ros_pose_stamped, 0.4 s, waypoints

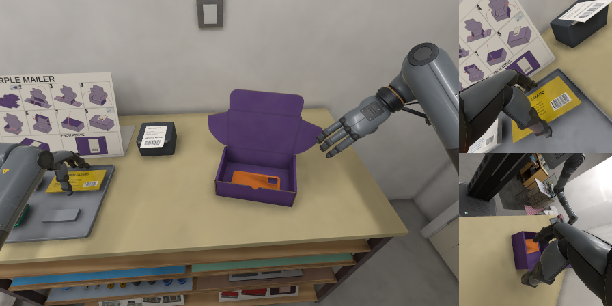R 617 -208 1035, 25 25 -94, -66 75 2, 75, tips 16 1 123, 28 92 125, 6 93 125, -17 92 121. L 507 564 884, 1 -6 -100, -98 -22 1, 93, tips 17 7 123, 28 -100 125, 6 -104 124, -18 -103 121. Base. Camera 131 13 1443, 70 11 -70, 15 -99 0
right_pose: {position: {x: 0.6170, y: -0.2081, z: 1.0355}, orientation: {x: -0.347, y: 0.921, z: 0.074, w: 0.163}}
right_gripper: {position: 0.0746}
right_thumb: {thumb_x: 0.0164, thumb_y: 0.0012, thumb_z: 0.1232}
right_index: {index_x: 0.0277, index_y: 0.0922, index_z: 0.1246}
right_middle: {middle_x: 0.0056, middle_y: 0.0926, middle_z: 0.1246}
right_ring: {ring_x: -0.0167, ring_y: 0.0922, ring_z: 0.1209}
left_pose: {position: {x: 0.5075, y: 0.5638, z: 0.8836}, orientation: {x: 0.781, y: -0.624, z: 0.021, w: 0.021}}
left_gripper: {position: 0.0927}
left_thumb: {thumb_x: 0.0168, thumb_y: 0.0073, thumb_z: 0.1232}
left_index: {index_x: 0.0284, index_y: -0.1001, index_z: 0.1254}
left_middle: {middle_x: 0.0056, middle_y: -0.1037, middle_z: 0.1244}
left_ring: {ring_x: -0.0177, ring_y: -0.1033, ring_z: 0.1212}
base: {forward: 0.0000, left: 0.0000, turn_left: 0.000}

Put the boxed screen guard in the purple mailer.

right_pose: {position: {x: 0.6169, y: -0.2082, z: 1.0355}, orientation: {x: -0.347, y: 0.921, z: 0.074, w: 0.163}}
right_gripper: {position: 0.0745}
right_thumb: {thumb_x: 0.0167, thumb_y: 0.0016, thumb_z: 0.1232}
right_index: {index_x: 0.0278, index_y: 0.0916, index_z: 0.1245}
right_middle: {middle_x: 0.0056, middle_y: 0.0923, middle_z: 0.1246}
right_ring: {ring_x: -0.0165, ring_y: 0.0924, ring_z: 0.1209}
left_pose: {position: {x: 0.5076, y: 0.5639, z: 0.8734}, orientation: {x: 0.781, y: -0.624, z: 0.021, w: 0.020}}
left_gripper: {position: 0.0624}
left_thumb: {thumb_x: 0.0168, thumb_y: -0.0020, thumb_z: 0.1236}
left_index: {index_x: 0.0279, index_y: -0.0943, index_z: 0.1248}
left_middle: {middle_x: 0.0056, middle_y: -0.0903, middle_z: 0.1244}
left_ring: {ring_x: -0.0164, ring_y: -0.0899, ring_z: 0.1207}
